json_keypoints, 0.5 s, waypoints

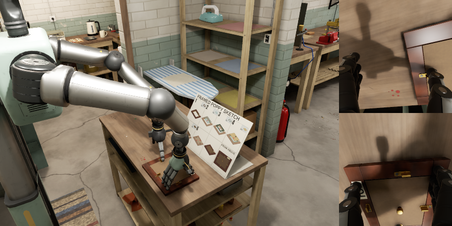R 522 -184 31, -2 8 -100, -100 -9 1, 126, tips 0 -77 145, 23 77 145, 0 74 147, -23 74 147. L 531 50 42, 3 9 -100, -24 -97 -10, 126, tips 0 72 147, 23 -74 147, 0 -74 147, -23 -74 147. Base. Camera 123 -984 878, 37 79 -48, 89 -45 -5
{"right": {"points": [524.0, -193.5, 150.2, 594.9, -177.5, 30.0, 449.4, -190.0, 31.2], "thumb": [0.0, -76.6, 144.7], "index": [23.0, 77.3, 145.3], "middle": [0.0, 74.0, 146.6], "ring": [-23.0, 74.0, 146.6]}, "left": {"points": [526.7, 38.9, 161.6, 512.9, -20.7, 35.2, 548.1, 120.4, 49.2], "thumb": [0.0, 71.5, 146.7], "index": [23.0, -74.2, 147.0], "middle": [0.0, -74.1, 146.9], "ring": [-23.0, -73.9, 146.9]}, "base": [0.0, 0.0, 0.000]}

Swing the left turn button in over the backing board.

{"right": {"points": [519.9, -196.8, 134.4, 584.1, -179.7, 15.1, 454.1, -190.1, 14.9], "thumb": [0.0, -60.7, 149.7], "index": [23.0, 42.1, 153.2], "middle": [0.0, 69.5, 148.9], "ring": [-23.0, 73.6, 146.7]}, "left": {"points": [517.6, 32.1, 157.7, 495.2, -23.8, 30.8, 546.4, 112.2, 45.9], "thumb": [0.0, 79.3, 143.2], "index": [23.0, -74.0, 147.1], "middle": [0.0, -74.2, 147.0], "ring": [-23.0, -73.7, 147.0]}, "base": [-0.2, 0.3, 0.000]}
